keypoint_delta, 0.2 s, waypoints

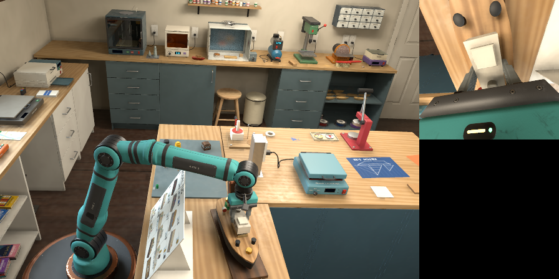R 185 986 1054, -1 100 0, -98 -1 -22, 53. Base. Camera 1127, 3 51 86, 100 -6 0

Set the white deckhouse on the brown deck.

R499504499494500498510501502 B500500500
